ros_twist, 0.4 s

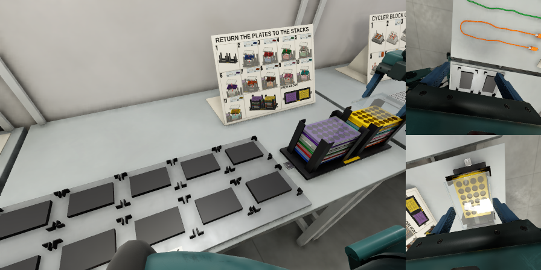R 375 -636 150, 0 0 -100, -100 -6 0, 85. L 290 436 164, -2 1 -100, 100 0 -2, 104. Base. Head -18 43. Camera 108 -26 439, 70 -23 -68, -31 -95 0

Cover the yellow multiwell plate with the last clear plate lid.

right_twist: {linear: {x: -0.003, y: -0.008, z: -0.001}, angular: {x: 0.00, y: -0.01, z: -0.01}}
right_gripper: {position: 0.076}
left_twist: {linear: {x: 0.000, y: 0.000, z: 0.000}, angular: {x: 0.00, y: 0.00, z: 0.00}}
left_gripper: {position: 0.104}
cmd_vel: {linear: {x: 0.000, y: 0.000}, angular: {z: 0.000}}
head: {pan: 0.00, tilt: 0.00}
